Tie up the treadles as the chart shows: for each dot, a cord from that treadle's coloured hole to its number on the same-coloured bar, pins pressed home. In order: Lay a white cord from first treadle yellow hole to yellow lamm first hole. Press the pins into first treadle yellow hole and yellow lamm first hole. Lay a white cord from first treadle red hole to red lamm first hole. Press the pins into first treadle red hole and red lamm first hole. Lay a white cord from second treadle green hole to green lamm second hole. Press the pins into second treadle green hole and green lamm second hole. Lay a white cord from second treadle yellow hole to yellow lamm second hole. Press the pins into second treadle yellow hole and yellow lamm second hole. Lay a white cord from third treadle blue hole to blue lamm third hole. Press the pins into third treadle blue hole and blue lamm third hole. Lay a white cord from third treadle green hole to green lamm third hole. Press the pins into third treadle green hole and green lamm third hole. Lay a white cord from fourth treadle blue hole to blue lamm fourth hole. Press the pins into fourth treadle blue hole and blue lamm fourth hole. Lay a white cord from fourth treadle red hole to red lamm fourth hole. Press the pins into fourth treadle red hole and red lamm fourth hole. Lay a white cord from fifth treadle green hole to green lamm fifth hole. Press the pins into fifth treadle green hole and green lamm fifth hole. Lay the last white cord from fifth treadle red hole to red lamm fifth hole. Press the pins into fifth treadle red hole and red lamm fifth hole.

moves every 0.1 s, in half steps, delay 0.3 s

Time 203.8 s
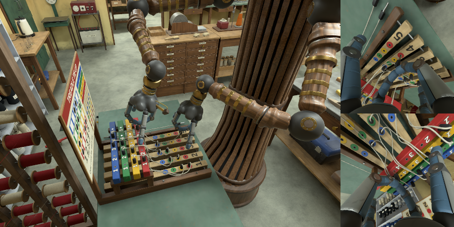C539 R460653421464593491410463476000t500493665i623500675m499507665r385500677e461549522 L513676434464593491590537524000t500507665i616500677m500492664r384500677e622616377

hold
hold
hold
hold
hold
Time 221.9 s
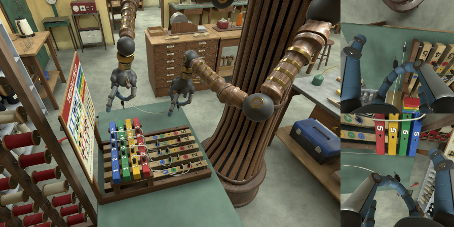C539 R437644458479598496410482539000t500493665i615500677m500507666r385500677e460534558 L511668478479598497590518460000t500507664i616500677m500492664r384500677e585611397

R506490442503468509500 L499498438503468509500
R506494448504468510500e501494449 L493500440503468509500
R507498452504468510500 L487506446503466509500e528512492
R505500459503466509500 L479512451503466509500
R504508469503466509500 L467516460503466509500
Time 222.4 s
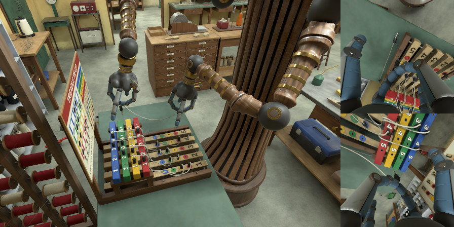C539 R439640441474596492404475508000t500493665i615500677m499507666r385500677e459531545 L511666460473596493596526491000t500507664i616500677m501492664r384500677e598616390

R502514479503468509500 L457522469503468509500
R502516484503468509500 L453524473503468509500
R502516487503470509500 L451524478503468509500e485508522
R502514490503472509500 L455524482503472509500e484504521
R503512492503478506500 L465518484503478509500e487504518
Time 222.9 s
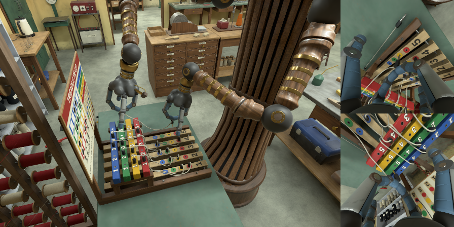C539 R439643432470594486409467476000t500493665i615500677m499507665r385500677e459531536 L501671448470594487592533523000t500507664i616500677m501492664r384500677e603620392

R504508493501484504500 L475512488501484507500
R502502496500490503500 L486506494500490506500
R503500500 L493502498
R503500500500498500500
hold
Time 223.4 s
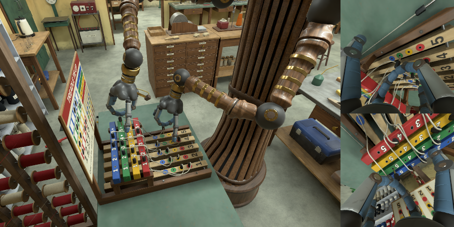C539 R439647429468593482418463456000t500493665i615500677m499507665r385500677e459532535 L490677443468593482582537544000t500507664i616500677m501492664r384500677e599622397

hold
hold
hold
R504498502
R503498503
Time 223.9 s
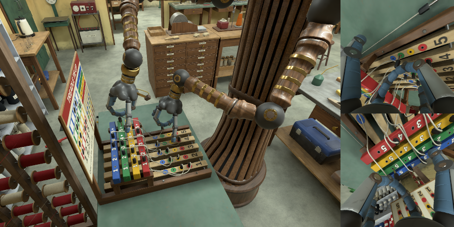C539 R438647429468593481419463455000t500493665i615500677m499507665r385500677e459533535 L489677443467593482581538544000t500507664i616500677m501492664r384500677e599622398

hold
hold
R504498499501500501500
hold
hold
